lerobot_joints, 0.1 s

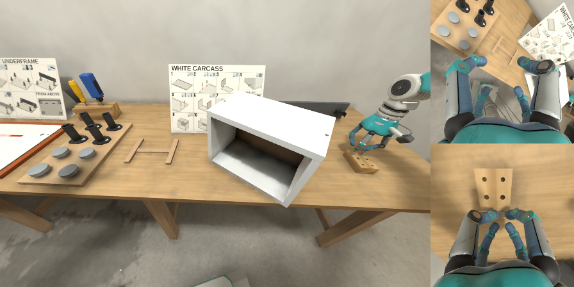R joints 35 66 -68 49 99 -54 -39, 393 -637 67, 1 -1 -100, 92 39 1, 20, tips 0 -17 123, 16 0 123, 0 16 123, -17 0 123. L joints 91 86 -95 127 -109 44 48, 469 278 386, 52 -24 -82, 75 -33 57, 70, tips 0 41 123, 42 0 123, 0 -42 123, -41 0 123. Torso joints 627. Base. Head -15 42. Camera 157 -22 428, 72 -19 -67, -26 -97 0
{"right_j1.pos": 35.4, "right_j2.pos": 66.4, "right_j3.pos": -68.0, "right_j4.pos": 48.7, "right_j5.pos": 98.8, "right_j6.pos": -54.1, "right_j7.pos": -38.6, "right_grip.pos": 16, "right_thumb_x.pos": 0.0, "right_thumb_y.pos": -17.0, "right_thumb_z.pos": 123.3, "right_index_x.pos": 16.4, "right_index_y.pos": 0.0, "right_index_z.pos": 122.7, "right_middle_x.pos": 0.0, "right_middle_y.pos": 16.3, "right_middle_z.pos": 123.0, "right_ring_x.pos": -16.7, "right_ring_y.pos": 0.0, "right_ring_z.pos": 123.3, "left_j1.pos": 91.1, "left_j2.pos": 85.7, "left_j3.pos": -95.0, "left_j4.pos": 127.1, "left_j5.pos": -109.1, "left_j6.pos": 44.5, "left_j7.pos": 47.6, "left_grip.pos": 55, "left_thumb_x.pos": 0.0, "left_thumb_y.pos": 41.4, "left_thumb_z.pos": 123.1, "left_index_x.pos": 41.6, "left_index_y.pos": 0.0, "left_index_z.pos": 122.9, "left_middle_x.pos": 0.0, "left_middle_y.pos": -41.8, "left_middle_z.pos": 123.1, "left_ring_x.pos": -41.3, "left_ring_y.pos": 0.0, "left_ring_z.pos": 123.1, "t1.pos": 626.7, "forward.pos": 0.0, "left.pos": 0.0, "turn_left.pos": 0.0, "pan.pos": -15.0, "tilt.pos": 42.0}

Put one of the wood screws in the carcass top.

{"right_j1.pos": 35.1, "right_j2.pos": 64.5, "right_j3.pos": -67.7, "right_j4.pos": 46.2, "right_j5.pos": 98.8, "right_j6.pos": -53.6, "right_j7.pos": -39.8, "right_grip.pos": 16, "right_thumb_x.pos": 0.0, "right_thumb_y.pos": -17.1, "right_thumb_z.pos": 123.3, "right_index_x.pos": 16.7, "right_index_y.pos": 0.0, "right_index_z.pos": 122.8, "right_middle_x.pos": 0.0, "right_middle_y.pos": 16.3, "right_middle_z.pos": 122.7, "right_ring_x.pos": -16.8, "right_ring_y.pos": 0.0, "right_ring_z.pos": 123.4, "left_j1.pos": 91.1, "left_j2.pos": 85.6, "left_j3.pos": -95.0, "left_j4.pos": 127.1, "left_j5.pos": -109.1, "left_j6.pos": 44.5, "left_j7.pos": 47.6, "left_grip.pos": 56, "left_thumb_x.pos": 0.0, "left_thumb_y.pos": 41.4, "left_thumb_z.pos": 123.3, "left_index_x.pos": 42.0, "left_index_y.pos": 0.0, "left_index_z.pos": 122.9, "left_middle_x.pos": 0.0, "left_middle_y.pos": -42.1, "left_middle_z.pos": 123.1, "left_ring_x.pos": -41.6, "left_ring_y.pos": 0.0, "left_ring_z.pos": 123.1, "t1.pos": 626.7, "forward.pos": -0.2, "left.pos": 0.0, "turn_left.pos": 0.0, "pan.pos": -14.8, "tilt.pos": 42.0}
